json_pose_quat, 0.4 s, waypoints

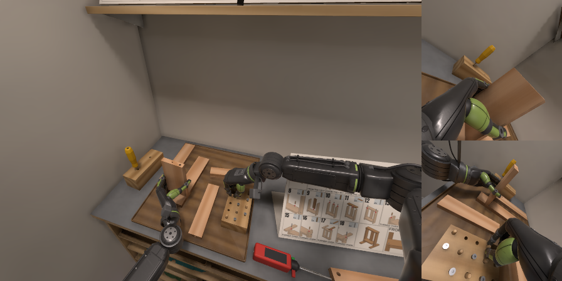R 472 -189 67, 0 0 -100, 65 76 0, 0, tips 15 36 124, 16 55 126, 6 44 68, -10 40 61, -21 39 55. L 571 13 99, 80 -59 0, -59 -80 0, 87, tips 15 5 124, 21 -105 125, 4 -89 126, -12 -93 122, -29 -97 106. Base. Head -13 38. Camera 107 -21 635, 77 -17 -61, -22 -98 0
{"right": {"position": [0.472, -0.189, 0.067], "rotation": [0.002, 0.345, 0.939, -0.002], "gripper": 0.000, "thumb": [0.015, 0.036, 0.124], "index": [0.016, 0.055, 0.126], "middle": [0.006, 0.044, 0.068], "ring": [-0.010, 0.040, 0.061], "little": [-0.021, 0.039, 0.055]}, "left": {"position": [0.571, 0.013, 0.099], "rotation": [0.222, 0.671, -0.220, 0.672], "gripper": 0.087, "thumb": [0.015, 0.005, 0.124], "index": [0.021, -0.105, 0.125], "middle": [0.004, -0.089, 0.126], "ring": [-0.012, -0.093, 0.122], "little": [-0.029, -0.097, 0.106]}, "base": [0.000, 0.000, 0.000], "head": [-0.222, 0.659]}

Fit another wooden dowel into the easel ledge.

{"right": {"position": [0.472, -0.190, 0.067], "gripper": 0.005, "thumb": [0.015, 0.032, 0.124], "index": [0.016, 0.060, 0.126], "middle": [0.006, 0.044, 0.070], "ring": [-0.010, 0.040, 0.062], "little": [-0.021, 0.040, 0.056]}, "left": {"rotation": [0.222, 0.672, -0.221, 0.671], "gripper": 0.071, "thumb": [0.016, -0.048, 0.121], "index": [0.021, -0.074, 0.129], "middle": [0.004, -0.074, 0.124], "ring": [-0.012, -0.084, 0.122], "little": [-0.029, -0.095, 0.107]}}
